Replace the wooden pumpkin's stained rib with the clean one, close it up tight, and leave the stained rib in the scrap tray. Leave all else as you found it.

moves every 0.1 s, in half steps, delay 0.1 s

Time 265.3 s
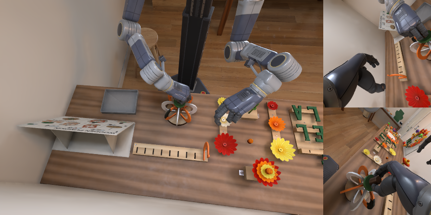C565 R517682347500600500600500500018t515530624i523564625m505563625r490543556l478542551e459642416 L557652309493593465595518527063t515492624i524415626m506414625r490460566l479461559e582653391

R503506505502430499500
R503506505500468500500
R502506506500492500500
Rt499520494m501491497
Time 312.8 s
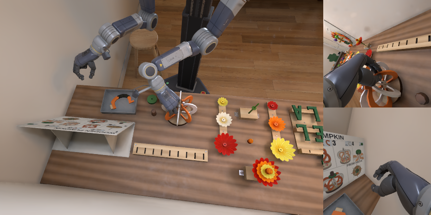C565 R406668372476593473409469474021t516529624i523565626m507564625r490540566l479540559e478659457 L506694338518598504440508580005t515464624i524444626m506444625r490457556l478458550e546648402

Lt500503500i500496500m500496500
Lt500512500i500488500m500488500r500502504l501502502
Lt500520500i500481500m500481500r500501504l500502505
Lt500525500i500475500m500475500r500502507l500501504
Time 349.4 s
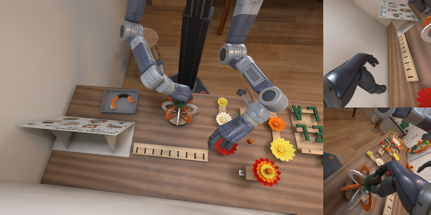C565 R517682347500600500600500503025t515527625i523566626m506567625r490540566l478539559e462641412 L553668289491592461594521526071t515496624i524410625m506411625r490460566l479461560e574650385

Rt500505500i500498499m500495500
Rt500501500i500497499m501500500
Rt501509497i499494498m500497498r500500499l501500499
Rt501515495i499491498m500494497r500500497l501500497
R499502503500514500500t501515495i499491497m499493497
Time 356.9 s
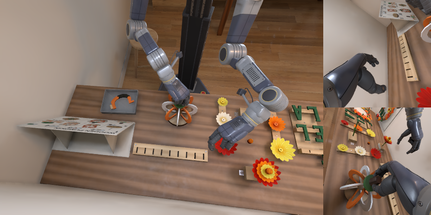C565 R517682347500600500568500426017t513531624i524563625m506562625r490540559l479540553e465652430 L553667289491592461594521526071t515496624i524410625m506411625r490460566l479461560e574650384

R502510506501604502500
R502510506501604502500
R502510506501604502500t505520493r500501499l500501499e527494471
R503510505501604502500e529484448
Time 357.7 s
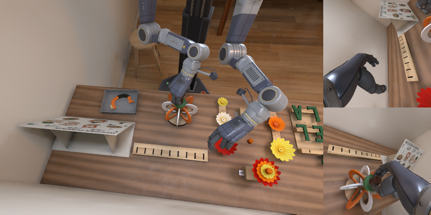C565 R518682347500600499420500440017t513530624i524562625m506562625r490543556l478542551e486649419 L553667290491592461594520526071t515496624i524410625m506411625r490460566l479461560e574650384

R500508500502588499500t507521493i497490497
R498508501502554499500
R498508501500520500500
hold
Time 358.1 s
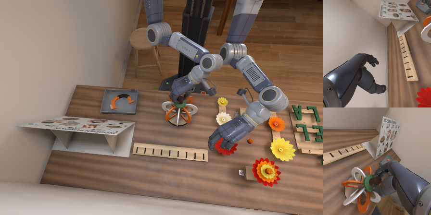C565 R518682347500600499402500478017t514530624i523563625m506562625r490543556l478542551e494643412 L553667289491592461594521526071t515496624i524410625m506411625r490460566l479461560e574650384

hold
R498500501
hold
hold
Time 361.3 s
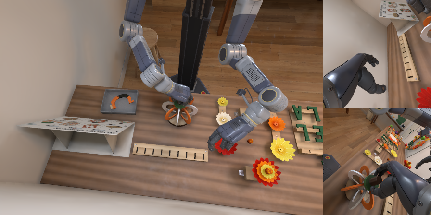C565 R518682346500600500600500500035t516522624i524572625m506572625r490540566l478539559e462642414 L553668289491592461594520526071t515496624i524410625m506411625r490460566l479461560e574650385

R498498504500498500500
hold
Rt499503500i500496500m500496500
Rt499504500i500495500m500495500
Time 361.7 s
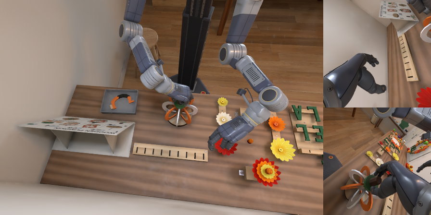C565 R517682346500600500600500503033t515522624i524571625m506571625r490540566l478539559e462640412 L553667290491592461594521526071t515496624i524410625m506411625r490460566l479461560e574650385

R501500502t500504500i500495500m500495500
Rt500504500i500495500m500495500
Rt500503500i500495500m500495500
Rt500503500i500495500m500495500
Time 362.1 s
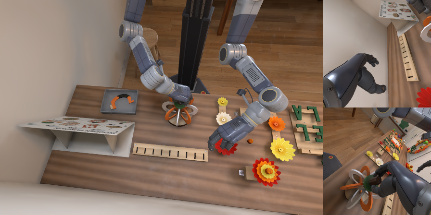C565 R518682346500600500600500503023t515527624i524565625m506565625r490540566l478539559e462640412 L553668289491592461594521526071t515496624i524410625m506411625r490460566l479461560e574650385

Rt500504500i500499500m500500499
Rt501506499i499497499m500497499
Rt501514496i499493498m500493497r500500497l501500498
Rt502520493i498489496m499489495
R499500503500504500500r500500497l501501497
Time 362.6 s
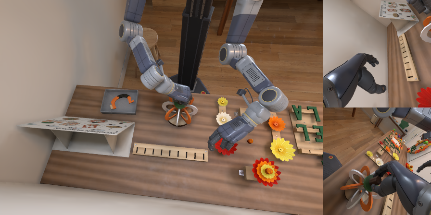C565 R518682346500600500600500503019t515529624i524564626m506564625r490540564l479539558e462640412 L553668289491592461594521526071t515496624i524410625m506411625r490460566l479461560e574650385

R498506504500526500500t502520494i498488497m499488496r500500497e491512520
R497510502501554502500i499489497l501500498
R496510505501578502500m500489497r500500497l500500498
R496510505501596502500
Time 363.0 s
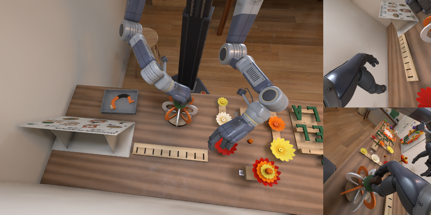C565 R518682346500600500594500467018t515530624i524563625m505563625r490540561l479540555e461646421 L553667290491592461594521526071t515496624i524410625m506411625r490460566l479461560e574650385

R496510505501604502500r500501497l500500498
R497510507501604502500
R497510507501604502500m500489495r500501498l500501498
R499512506501604502500
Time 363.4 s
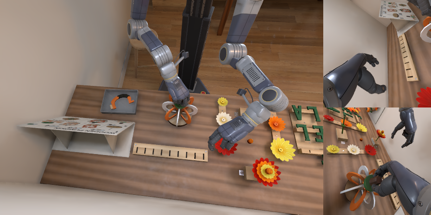C565 R518682346500600500544500410018t515530624i524563625m506563626r490541558l478540553e469654434 L553667289491592461594521526071t515496624i524410625m506411625r490460566l479461560e574650385

R499512506501604502500
R499510506503606501500i498489496r500501499l500501499
R499510506503606501500
R499510506501604502500
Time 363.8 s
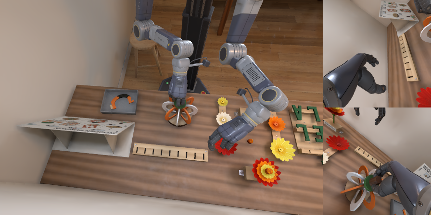C565 R518682346501600500467500406018t515530624i524563625m506563625r490542557l478542552e477654429 L553667289491592461594521526071t515496624i524410625m506411625r490460566l479461560e574649384

R499510506501604502500r500501499
R498510504501604502500
R498510504503600501500
R496510505503590501500
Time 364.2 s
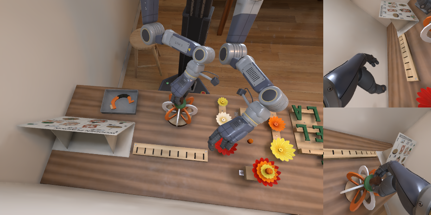C565 R518682346500600499415500447018t514529624i524562625m506563625r490543556l478542551e486649419 L553667289491592461594521526071t515496624i524410625m506411625r490460566l479461560e574649384

R496510505503556501500
hold
Rt504521493i498490497
hold
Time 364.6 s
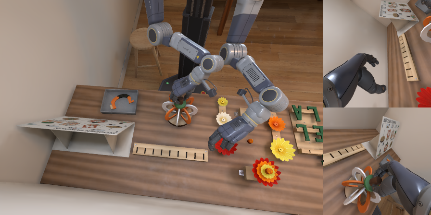C565 R518682346500600500402500478018t514529624i524562625m506563625r490543556l478542551e495643412 L553667289491592461594521526071t515496624i524410625m506411625r490460566l479461560e574649385

R498500501500500500500
hold
hold
R498500504
R499498503
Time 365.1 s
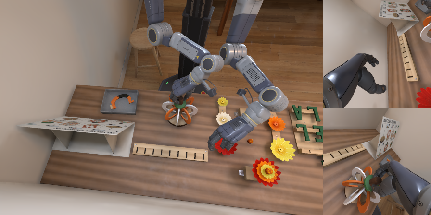C565 R518682346500600500403500478018t514529624i524562625m506563625r490543556l478542551e495643412 L553667289491592461594521526071t515496624i524410625m506411625r490460566l479461560e574650385

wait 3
R498500501t504520494m500490497
R497504502t502510498i499495499m500495499
R497510502500498500500t500499500i500501500m500501500
R498508504501494502500t500499500i500502500m500502500
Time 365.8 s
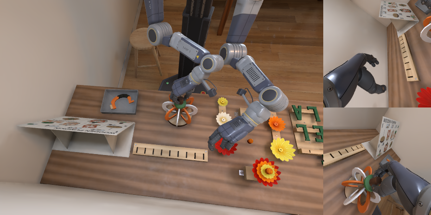C565 R518682346500600499403500478019t514528624i524562625m506563625r490543556l478542551e495643412 L553667289491592461594521526071t515496624i524410625m506411625r490460566l479461560e574650385

R498504504501488502500t500498500i500503500m500503500
R499498503500466500500t500497500i500504500m500504500
R500496504500444500500t500494500i500507500m500507500r500499502l500499502
R500494507500422500500r500499504
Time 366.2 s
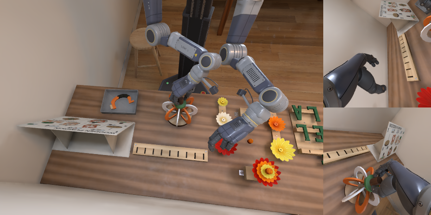C565 R518683346500600500409500459027t514525624i524566625m506567625r490543556l478542551e492645414 L553668289491592461594521526071t515496624i524410625m506411625r490460566l479461560e574650385

R498496508499406498500t501498500r500497505l501498505
R497500507499402498500r500499506l500499504
R498500504500400500500l500500503
R498498501500400500500r500501503l500500502
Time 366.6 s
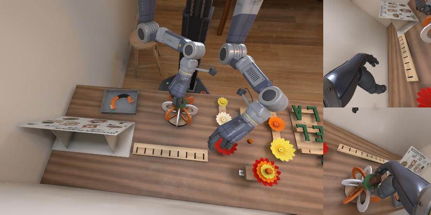C565 R518682347500600500466500406035t515522624i524571625m506572625r490540563l478540557e478654430 L553667290491592461594521526071t515496624i524410625m506411625r490460566l479461560e574650385

R497498502500400500500r500500502e462510541
R497500502500398500500r500500502l501499502
R497500502499398498500l501499502
R496500500499400498500r500500501
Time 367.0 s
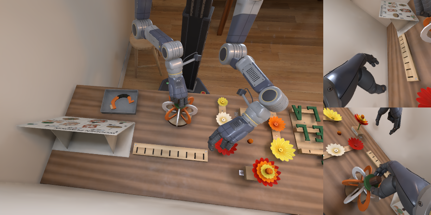C565 R518682347500600501541501409035t515522624i524571625m506572625r490541566l479539559e471655435 L553667289491592461594521526071t515496624i524410625m506411625r490460566l479461560e574649385

R497498499499400498500
R498500501500398500500
R498500501500400500500
R500498500502402499500
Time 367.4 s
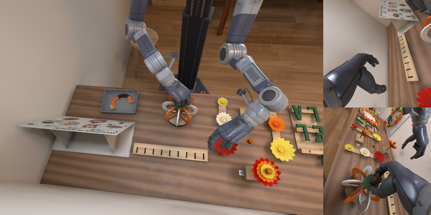C565 R517683346499600499592500462035t515522624i524571625m506572625r490541566l479539560e463648423 L553667289491592461594521526071t515496624i524410625m506411625r490460566l479461560e574650385

R504496500502412499500
R503496501500446500500
hold
R500498504
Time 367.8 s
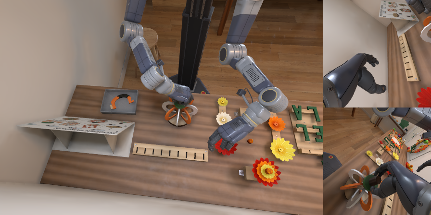C565 R518682346500600500600500503035t515522624i524571625m506572625r490541566l479539560e463640412 L553668289491592461594521526071t515496624i524410625m506411625r490460566l479461560e574650385

hold
hold
hold
Rt500505500i499495500m500495500
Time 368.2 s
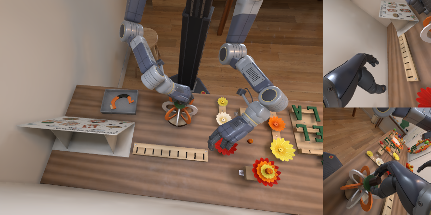C565 R518682346500600500600500503035t515522624i524571625m506572625r490541566l479539560e463640412 L553667289491592461594521526071t515496624i524410625m506411625r490460566l479461560e574650385

hold
Rt500505500i500495500m500495500
Rt500504500i500495500m500494500
Rt500504500i500495500m500495500
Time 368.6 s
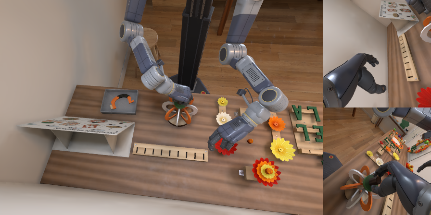C565 R518682346500600500600500503024t515527624i524566625m506566626r490541566l479539560e463640412 L553667289491592461594521526071t515496624i524410625m506411625r490460566l479461560e574650385

Rt500504500i500495500m500494500
Rt500505498i500498499m500497498
Rt501513496i499495498m500494497r500500497l500501498
Rt502521493i498492497m499491495l501500497
Rt502521493i498491497m499490496r500500497l501500497
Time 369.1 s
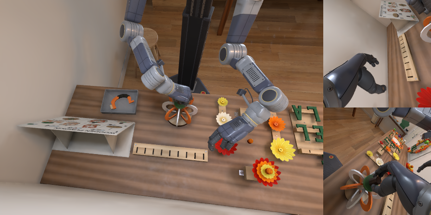C565 R518682346500600500600500503019t515530624i524563625m506563625r490541564l479539558e463640412 L553668289491592461594521526071t515496624i524410625m506411625r490460566l479461560e574650385

R498502504499514498500i498490497m499489496r500500497l501500498
R498508504500540500500l500500498
R496510505501568502500r500500497l500500498
R496510505501588502500i499490497l500500498
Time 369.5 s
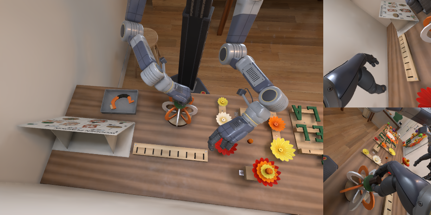C565 R518682346500600500598500482018t515530624i523563625m505563625r491540561l479539555e462643416 L553667289491592461594521526071t515496624i524410625m506411625r490460566l479461560e574649385

R497510507500600500500r499500497l500501498
R497510507502604499500
R499510506503604501500r500501498l500501498
R500510507504604502500
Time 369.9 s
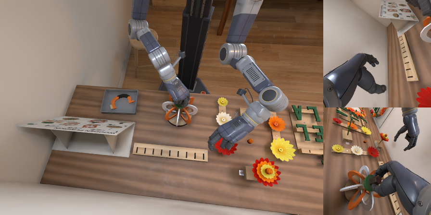C565 R518682346501600500560499420018t515531624i524563625m505563625r490540558l479540553e467653432 L553667289491592461594521526071t515496624i524410625m506411625r490460566l479461560e574649385

R500510507503604501500
R500512507503606501500t502519494r500501499l500501499
R502512506501606502500
R500512504501604502500e534480438
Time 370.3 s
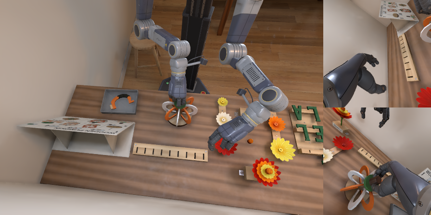C565 R518682346501600499476499403017t515530624i524563625m505563625r490542557l478541551e477655432 L553667289491592461594521526071t515496624i524410625m506411625r490460566l479461560e574649384

R500510504503604501500i498490497r499501499
R499510503503604501500
R499510503503602501500
R498510504503598501500
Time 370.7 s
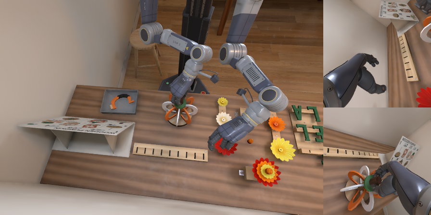C565 R518682346500600499421499439017t514530624i524562625m505563625r490542556l478542551e484650421 L553667289491592461594521526071t515496624i524410625m506411625r490460566l479461560e574649384

R498510504503574501500
R498510504503536501500
hold
hold
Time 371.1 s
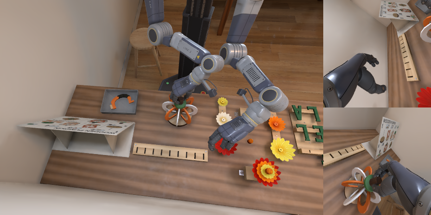C565 R518682346499600499402499478017t513530624i524562625m505563625r490542556l478542551e495643412 L553667289491592461594521526071t515496624i524410625m506411625r490460566l479461560e574649384

R498500501500500500500
hold
Rt505520493
hold
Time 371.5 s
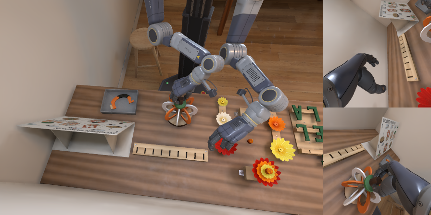C565 R518682346499600500402499478017t513530624i524562625m505563625r490542556l478542551e495643412 L553668289491592461594521526071t515496624i524410625m506411625r490460566l479461560e574650384

R499498503
hold
hold
hold
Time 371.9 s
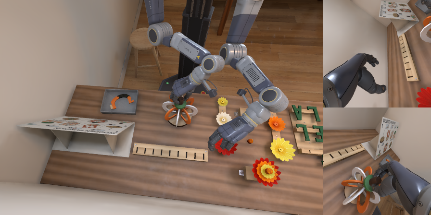C565 R518682346499600500402499478017t514530624i524562625m505562625r490542556l478542551e495643412 L553668289491592461594521526071t515496624i524410625m506411625r490460566l479461560e574650385

R498500504t504519494m500491496
R498506504t502509498i499495499m501496499
R496510505502498499500t499500500i500501500m500501500
R496508505502494499500t500499500i500502500m500502500
R498504504502486499500t500498500i500503500m500503500
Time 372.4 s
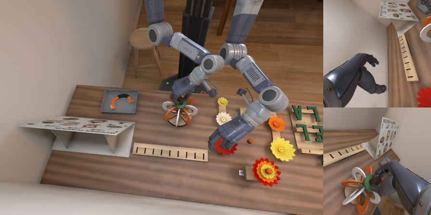C565 R518682346499600499403499477019t515529624i524563625m505562625r490542556l478542551e495643412 L553667289491592461594521526071t515496624i524410625m506411625r490460566l479461560e574650385

R499498503502466499500t500497500i500503500m500504500
R500496504499444498500t500494500i500507500m500508500r500499502l500499502
R500496507499422498500t500494500r500499504l501497503
R500498507500406500500t500497500m501504500r501497505l501498505
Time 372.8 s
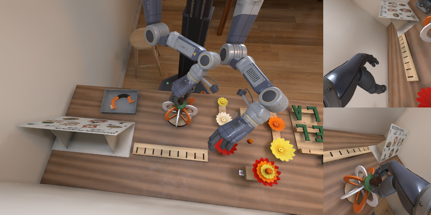C565 R518683346500600500411500454028t515525624i524568625m505568625r490542557l478541551e490647416 L553668289491592461594521526071t515496624i524410625m506411625r490460566l479461560e574650385

R499498506500402500500r500499506l500499503
R498498504499400498500l500500502
R497498502499400498500r500501503l500500502
R497500502497400499500r500500502e463512543
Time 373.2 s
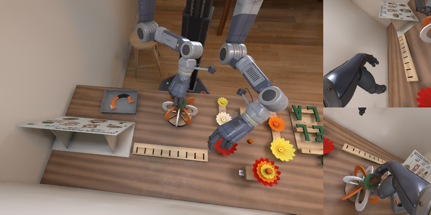C565 R518682347500600501475501403035t515522624i524572625m506572625r490540564l478539556e477655433 L553667289491592461594521526071t515496624i524410625m506411625r490460566l479461560e574650385

R497500502497400499500r500500502l501500502
R497498502500398500500
R496498500500398500500l500500502
R497500499499400498500l500500501
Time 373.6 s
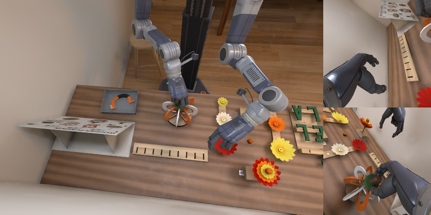C565 R518682347500600500540501409035t515522624i524572625m506572625r490540566l479539558e471655435 L553667289491592461594521526071t515496624i524410625m506411625r490460566l479461560e574650384

R497500499500400500500
R498500501500398500500
R501498502502402499500
R503496501502412499500
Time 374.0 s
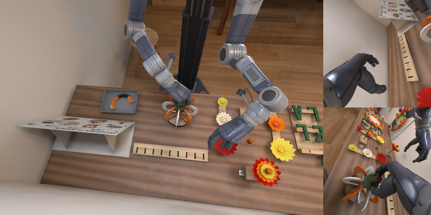C565 R517683346499600499593500462035t515522624i524572625m506572625r490540566l478539559e463648423 L553667289491592461594521526071t515496624i524410625m506411625r490460566l479461560e574650385

R503496501501446497500
hold
R500498504500498500500
hold
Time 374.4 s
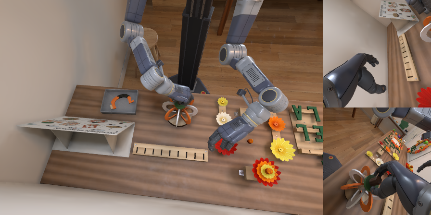C565 R518682346501600500600499503035t515522624i524572625m506572625r490540566l478539559e463641412 L553668289491592461594521526071t515496624i524410625m506411625r490460566l479461560e574650385

hold
R498500501
Rt500505500i499495500m500495500
hold
